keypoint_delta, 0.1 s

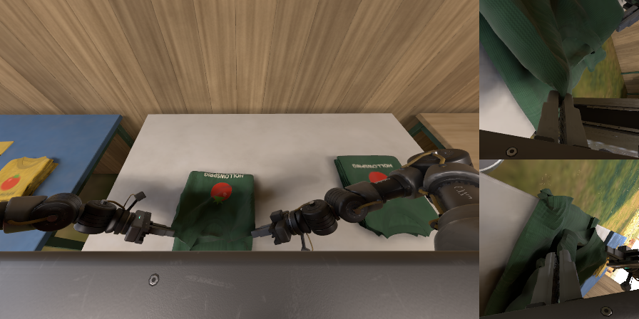R 55 581 105, -80 59 -9, -42 -66 -62, 4. L -235 584 108, 80 59 -8, 42 -66 -62, 4. Base. Head 0 55. Camera 660, 0 82 57, 100 0 0

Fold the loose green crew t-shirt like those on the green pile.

R496513468508509504502503500 L500514470495508504497503497 B500500500
